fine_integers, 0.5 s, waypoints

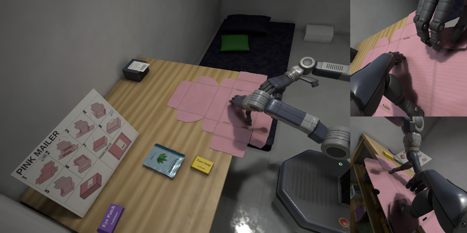R 443 -58 812, 40 44 -81, 54 60 59, 42, tips 15 20 124, 21 76 125, 4 76 125, -12 77 122, -28 79 110. L 533 28 786, 3 -1 -100, -56 83 -2, 96, tips 15 26 115, 21 -119 116, 3 -121 117, -13 -120 114, -29 -116 93. Base. Camera 473 750 1613, 34 -56 -76, -91 -38 -14
44299,-5814,81160,10031,26033,8526,4154,1533,1983,12389,2082,7628,12537,400,7646,12523,-1248,7693,12179,-2796,7897,10957,53341,2808,78617,-9083,29846,-256,9600,1507,2623,11497,2144,-11858,11631,339,-12111,11658,-1263,-11990,11361,-2850,-11634,9307,0,0,0

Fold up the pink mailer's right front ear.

46858,-8393,88616,9693,26251,8576,4393,1503,1725,12481,2084,7612,12535,403,7695,12541,-1249,7732,12175,-2790,7884,10958,53082,3004,77119,-9227,30065,231,9600,1497,2122,11691,2158,-11931,11612,239,-11408,12047,-1260,-12005,11354,-2801,-11619,9252,-6,2,2
